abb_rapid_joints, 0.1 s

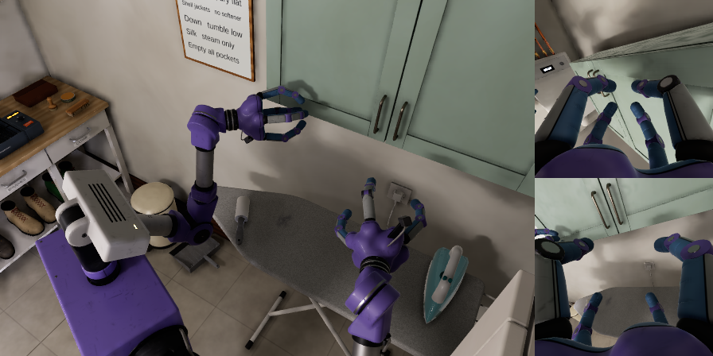R joints 36 52 125 -124 69 -39, 614 -230 1409, 78 61 -16, 15 -43 -89, 140, tips 0 -80 179, 80 0 179, 0 80 179, -80 0 179. L joints 45 -2 126 55 -100 -36, 663 137 1458, 90 -43 -1, 37 80 -47, 44, tips 0 32 179, 32 0 179, 0 -32 179, -32 0 179. Camera 24 -580 2166, 41 56 -71, 80 -59 0
T_ROB_R: MoveAbsJ [35.5,52.3,125.5,-123.6,69.5,-39.3], vmax, fine, tool0;
T_ROB_R: g_MoveTo 139.6;
T_ROB_R: Set_thumb [0.0,-79.6,178.8];
T_ROB_R: Set_index [79.6,0.0,178.9];
T_ROB_R: Set_middle [0.0,79.6,178.9];
T_ROB_R: Set_ring [-79.6,0.0,179.0];
T_ROB_L: MoveAbsJ [44.6,-2.0,126.0,54.9,-99.6,-36.2], vmax, fine, tool0;
T_ROB_L: g_MoveTo 44.2;
T_ROB_L: Set_thumb [0.0,31.9,179.0];
T_ROB_L: Set_index [31.9,0.0,178.9];
T_ROB_L: Set_middle [0.0,-32.0,178.9];
T_ROB_L: Set_ring [-31.9,0.0,178.9];

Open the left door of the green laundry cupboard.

T_ROB_R: MoveAbsJ [39.9,47.7,124.2,-124.9,72.3,-47.1], vmax, fine, tool0;
T_ROB_R: g_MoveTo 139.7;
T_ROB_R: Set_thumb [0.0,-79.5,178.3];
T_ROB_R: Set_index [80.0,0.0,178.9];
T_ROB_R: Set_middle [0.0,79.9,178.9];
T_ROB_R: Set_ring [-79.9,0.0,178.9];
T_ROB_L: MoveAbsJ [53.9,-9.5,116.8,56.2,-112.0,-28.1], vmax, fine, tool0;
T_ROB_L: g_MoveTo 44.0;
T_ROB_L: Set_thumb [0.0,32.6,178.2];
T_ROB_L: Set_index [31.9,0.0,178.5];
T_ROB_L: Set_middle [0.0,-31.9,178.5];
T_ROB_L: Set_ring [-31.9,0.0,178.5];
